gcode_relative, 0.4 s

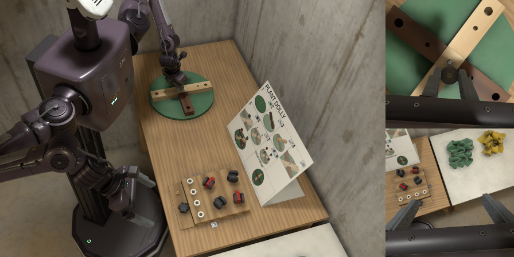R 390 -312 445, 60 24 -76, 40 -91 3, 110. L 153 450 85, 10 28 -96, 94 -33 0, 29. Base. Camera 650 -731 1393, -21 58 -79, 93 37 3

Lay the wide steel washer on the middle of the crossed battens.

T2 G91 G1 X2.0 Y7.0 Z-0.5 A0.4 B-0.5 C0.5 S24.3
